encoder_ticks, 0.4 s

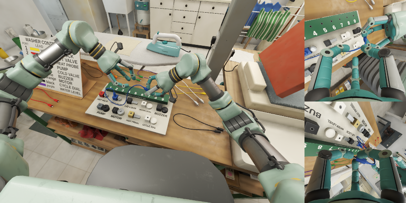R joints 54 13 -44 96 -136 101 121, 502 78 975, 0 71 -71, 0 71 71, 12, tips 0 -13 132, 12 7 132, -13 7 132. L joints 72 48 -58 98 -104 98 -67, 510 164 1036, 0 -61 -80, 9 -79 60, 33, tips 0 24 147, 21 -12 147, -22 -12 147. Torso joints 380. Base. Camera 102 11 1408, 62 7 -78, 12 -99 0
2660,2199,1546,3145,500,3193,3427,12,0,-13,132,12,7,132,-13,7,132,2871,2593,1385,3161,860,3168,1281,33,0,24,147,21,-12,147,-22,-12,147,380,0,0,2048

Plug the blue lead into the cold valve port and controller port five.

2660,2199,1546,3145,500,3193,3427,0,0,-11,131,4,4,127,-4,5,127,2824,2593,1439,3182,921,3111,1247,34,0,25,147,21,-13,147,-22,-13,147,380,0,0,2048
